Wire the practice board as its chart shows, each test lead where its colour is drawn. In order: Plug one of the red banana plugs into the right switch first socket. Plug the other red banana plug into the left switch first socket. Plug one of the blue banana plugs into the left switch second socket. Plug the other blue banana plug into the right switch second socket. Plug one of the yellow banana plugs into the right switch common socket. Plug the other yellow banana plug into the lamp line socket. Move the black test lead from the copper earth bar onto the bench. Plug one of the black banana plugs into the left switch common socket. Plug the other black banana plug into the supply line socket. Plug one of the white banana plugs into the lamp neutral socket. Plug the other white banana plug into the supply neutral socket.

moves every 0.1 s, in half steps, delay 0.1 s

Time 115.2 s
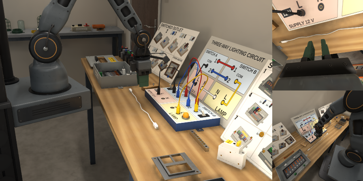C520 R507602531505600502528501404023e452487519

R497506456491446520500
R496506454488446520500
R499506454487446519500
R500504456484448518500
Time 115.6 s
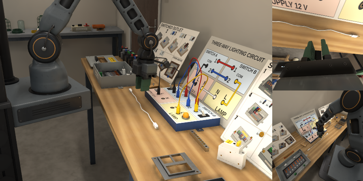C520 R506604522490599493563501422023e457489516

R500502456480450519500
R503502456476452518500
R507502458473452515500
R509502461472450513500
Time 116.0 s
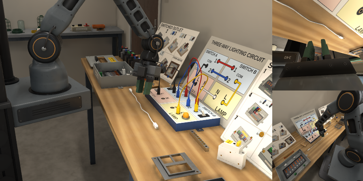C520 R507604513483596476584501446023e461492517

R511502463471452511500
R512504464471452509500
R515504464468454506500
R516506466467454504500
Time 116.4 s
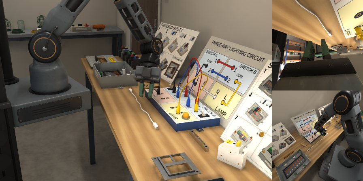C520 R510605504490585448599501484023e465495519

R519506469467454501500
R517508473470458499500
R515510477475464495500
R513514481481474495500
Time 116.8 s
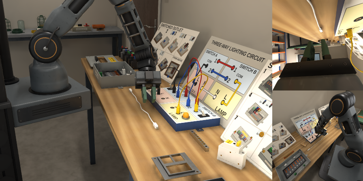C520 R513606498509571430599501515023e467498522

R510516484487482497500
R505512491
hold
hold
